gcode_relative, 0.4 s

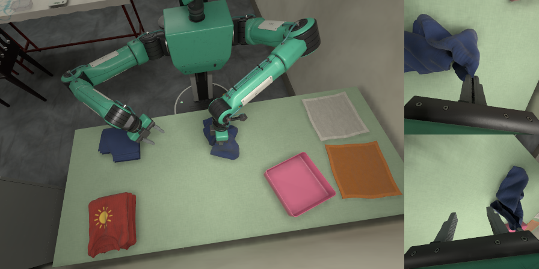R 559 -270 202, 8 42 -91, -59 75 30, 59. L 622 16 182, 18 -1 -98, 98 -9 18, 2. Base. Camera 916 -61 947, -41 0 -91, 14 99 -6

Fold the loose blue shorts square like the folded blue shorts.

T2 G91 G1 X49.2 Y-1.4 Z-40.4 A-0.1 B0.8 C0.0 S2.0
